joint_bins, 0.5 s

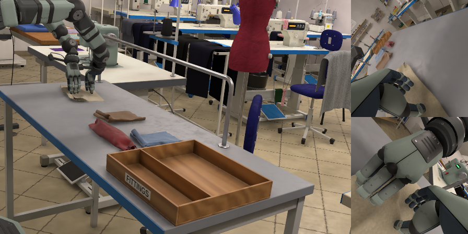R joints 100 -3 24 63 -14 -26 -68, 561 34 838, 0 0 -100, 17 99 0, 39, tips 13 14 104, 18 65 106, 3 65 105, -11 65 102. L joints 106 15 30 86 -5 -31 -100, 478 49 839, -1 0 -100, 17 98 0, 40, tips 13 -13 105, 18 -66 106, 3 -66 105, -10 -66 102. Torso joints 748. Base. Camera -321 -1731 1354, 59 75 -30, 80 -59 9

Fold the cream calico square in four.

124 127 128 125 128 128 127 122 128 128 128 128 128 128 128 128 128 128 128 128 125 127 128 125 127 128 127 127 128 128 128 128 128 128 128 128 128 128 128 128 128 128 128 128
